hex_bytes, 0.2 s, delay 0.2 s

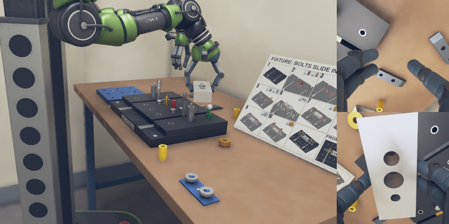R 123 245 962, 0 100 -1, -100 0 6, 50, tips 0 -33 145, 12 34 147, -12 34 147. L 70 239 1312, 0 100 0, 54 0 84, 38, tips 0 28 145, 12 -27 147, -12 -27 147. Base. Camera 413, 2 33 94, 100 -5 0

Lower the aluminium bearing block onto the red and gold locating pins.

62B9057868147EB63EB8C800800800800800800800800800800800800800800800B2C800800800800800800800800800800800800
